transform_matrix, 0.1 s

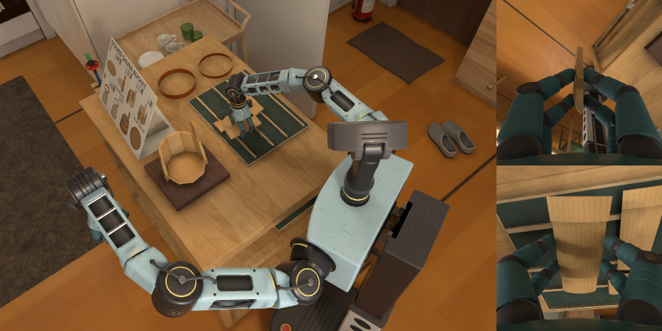R 602 -291 75, -2 -3 -100, 90 -44 0, 51, tips 19 -33 131, 19 34 131, -19 33 131, -19 -33 131. L 545 361 346, -2 4 -100, 32 -95 -4, 4, tips 19 10 130, 19 -10 131, -19 -9 131, -19 11 130. Base. Camera -45 538 1328, 34 -45 -82, -83 -55 -5
right matrix: 0.438 0.899 -0.016 0.602 0.898 -0.439 -0.029 -0.291 -0.033 -0.001 -0.999 0.075; gripper: 0.051; thumb: 0.019 -0.033 0.131; index: 0.019 0.034 0.131; middle: -0.019 0.033 0.131; ring: -0.019 -0.033 0.131
left matrix: 0.948 0.319 -0.019 0.545 0.319 -0.947 0.040 0.361 -0.005 -0.044 -0.999 0.346; gripper: 0.004; thumb: 0.019 0.010 0.130; index: 0.019 -0.010 0.131; middle: -0.019 -0.009 0.131; ring: -0.019 0.011 0.130
base: 0.000 0.000 0.000

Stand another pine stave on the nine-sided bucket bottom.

right matrix: 0.617 0.784 -0.061 0.593 0.781 -0.620 -0.069 -0.279 -0.092 -0.005 -0.996 0.098; gripper: 0.036; thumb: 0.019 -0.030 0.130; index: 0.019 0.027 0.130; middle: -0.019 0.028 0.130; ring: -0.019 -0.026 0.130
left matrix: 0.947 0.320 -0.018 0.545 0.321 -0.946 0.039 0.361 -0.005 -0.043 -0.999 0.346; gripper: 0.000; thumb: 0.019 -0.004 0.124; index: 0.019 0.013 0.118; middle: -0.019 0.015 0.118; ring: -0.019 -0.012 0.118
